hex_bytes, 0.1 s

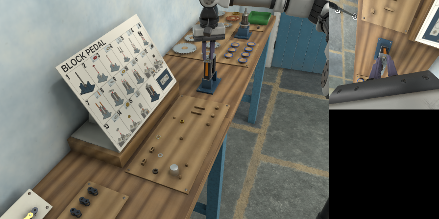R 133 497 967, 0 100 0, -100 0 -5, 16. Camera 643, -4 61 79, 100 7 0

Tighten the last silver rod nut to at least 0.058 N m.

8038018117FE8035C5DA3
